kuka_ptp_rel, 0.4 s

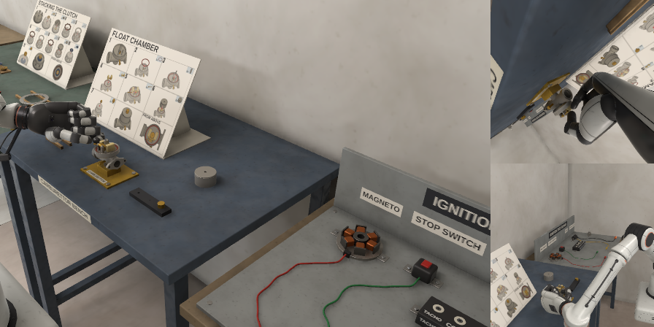R joints -60 49 82 -113 119 -16, 529 308 95, 16 -99 7, 93 12 -34, 0, tips 24 52 154, 25 82 157, 10 63 91, -14 60 81, -32 59 74. Torso joints 474. Camera -61 -750 717, 64 57 -51, 68 -73 4

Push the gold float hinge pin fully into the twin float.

PTP_REL {A1 -0.45, A2 -7.22, A3 6.63, A4 7.25, A5 -9.52, A6 14.28}
SET_index({index_x 0.5, index_y -0.9, index_z -0.9})
SET_middle({middle_x -1.2, middle_y 0.1, middle_z 10.0})
SET_ring({ring_x 0.2, ring_y -2.4, ring_z 9.6})
SET_little({little_x 0.5, little_y -2.3, little_z 4.2})
